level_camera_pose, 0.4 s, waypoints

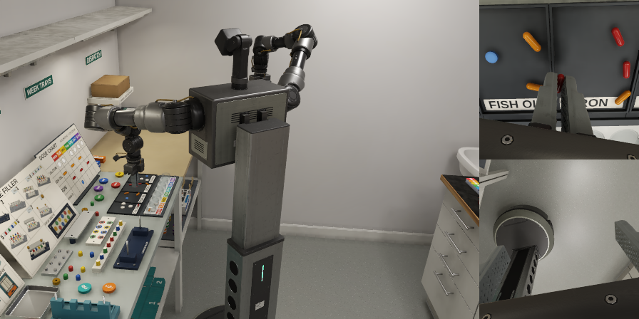R 132 645 2264, 0 100 0, 82 0 58, 110. L -451 987 1866, 0 100 0, 30 0 95, 7. Base. Camera 1932, 2 41 91, 100 -5 0
R533661816500600500582500558110 L387747716500600500530500595007 B500500500

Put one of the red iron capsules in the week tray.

L403744696500600500586500550007
